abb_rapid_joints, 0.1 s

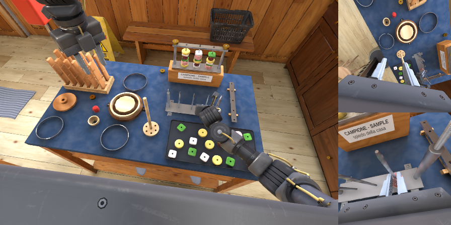R joints 24 14 -55 83 20 -59 -140, 613 -122 51, 71 -2 -70, -3 -100 -1, 13. L joints 134 36 -127 118 -66 26 -142, 465 280 421, 0 0 -100, 78 -62 0, 44. Torso joints 875. Base. Head 7 58. Camera 117 9 756, 53 6 -85, 12 -99 0
T_ROB_R: MoveAbsJ [24.4,13.9,-55.2,83.1,20.0,-59.2,-139.7], vmax, fine, tool0;
T_ROB_R: g_MoveTo 12.8;
T_ROB_L: MoveAbsJ [133.8,35.8,-127.1,117.9,-66.2,26.4,-142.3], vmax, fine, tool0;
T_ROB_L: g_MoveTo 44.3;
Set_torso [874.6];
Set_base [0.0,0.0,0.0];
Set_head [7.0,58.0];

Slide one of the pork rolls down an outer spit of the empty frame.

T_ROB_R: MoveAbsJ [24.1,13.5,-54.5,81.5,18.7,-58.3,-139.3], vmax, fine, tool0;
T_ROB_R: g_MoveTo 12.7;
T_ROB_L: MoveAbsJ [133.6,35.5,-127.1,117.4,-66.2,26.5,-142.6], vmax, fine, tool0;
Set_head [6.9,58.0];
